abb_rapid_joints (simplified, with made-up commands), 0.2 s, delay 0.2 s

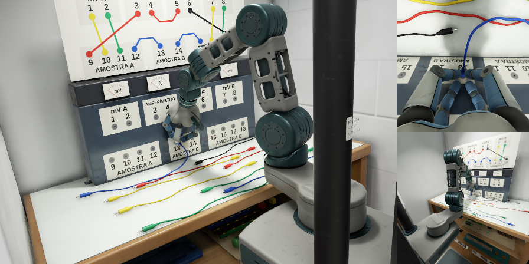R joints 12 -27 4 121 9 23 -36, 665 39 103, 55 1 -84, 59 71 39, 21, tips 0 -19 157, 19 0 157, 0 21 158, -20 0 158. Torso joints 582. Base. Camera -341 549 441, 83 -49 -28, -53 -84 -10
MoveAbsJ [12.0,-27.5,3.6,120.7,8.7,23.2,-35.6], v10, fine, tool0;
g_MoveTo 21.5;
Set_thumb [0.0,-19.3,157.1];
Set_index [19.1,0.0,157.5];
Set_middle [0.0,21.2,157.9];
Set_ring [-20.4,0.0,158.1];
Set_torso [581.7];
Set_base [0.0,0.0,0.0];

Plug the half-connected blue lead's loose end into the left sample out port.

MoveAbsJ [16.1,-32.1,-5.6,120.6,4.8,33.0,-43.0], v200, fine, tool0;
g_MoveTo 19.5;
Set_thumb [0.0,-19.3,156.9];
Set_index [19.2,0.0,157.6];
Set_middle [0.0,19.2,157.5];
Set_ring [-19.2,0.0,157.2];
